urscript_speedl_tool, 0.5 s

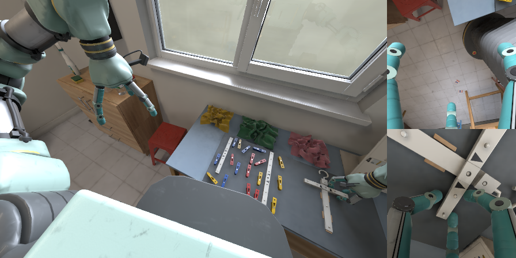R 682 653 163, 0 100 0, 47 0 88, 40, tips 0 -25 148, 24 16 148, -25 17 147. L -199 260 308, 0 100 0, 96 0 -28, 142, tips 0 82 147, 71 -41 147, -71 -41 147. Base. Camera 679, 0 76 65, 100 0 0

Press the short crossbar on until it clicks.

speedl(in_tool([-0.021, 0.000, -0.013, 0.00, 0.00, 0.00]), a=5) # right
rq_move(199) # right
set_thumb([0.000, 0.005, -0.001]) # right
set_index([-0.003, -0.003, -0.001]) # right
set_middle([0.008, -0.007, 0.000]) # right
speedl(in_tool([-0.001, 0.001, 0.000, 0.00, 0.00, 0.00]), a=5) # left
rq_move(0) # left
set_thumb([0.000, 0.000, 0.000]) # left
set_index([0.000, 0.000, 0.000]) # left
set_middle([0.000, 0.000, 0.000]) # left
set_base([0.000, 0.000, 0.000])
